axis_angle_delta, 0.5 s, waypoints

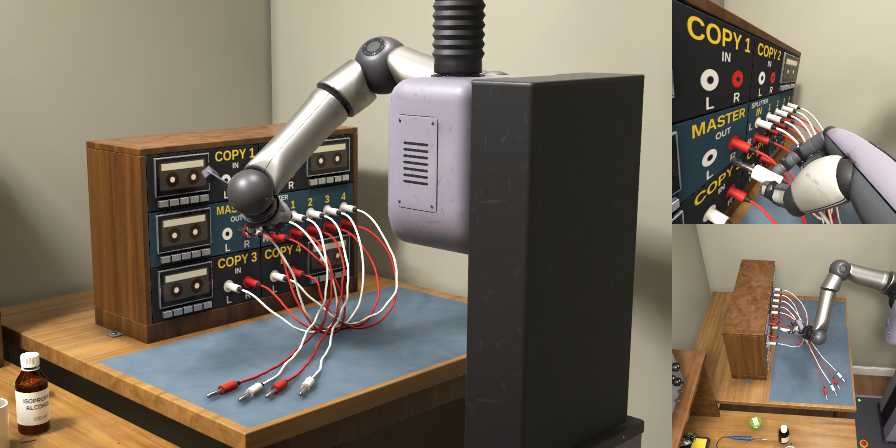R 547 -70 984, 68 -14 -72, 2 -98 21, 2, tips 15 29 104, 14 51 105, 6 38 52, -9 36 47. Base. Camera -802 1023 1334, 71 -68 -19, -69 -72 0

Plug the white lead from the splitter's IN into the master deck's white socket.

position: 2.6 -0.5 -1.3; rotation: 0.00 -0.08 -1.00 0.9; gripper: 0.0; thumb: 0.0 1.1 -0.4; index: 0.1 -1.1 -0.4; middle: 0.0 0.0 0.0; ring: 0.0 0.0 0.0
base: 0.0 0.0 0.0
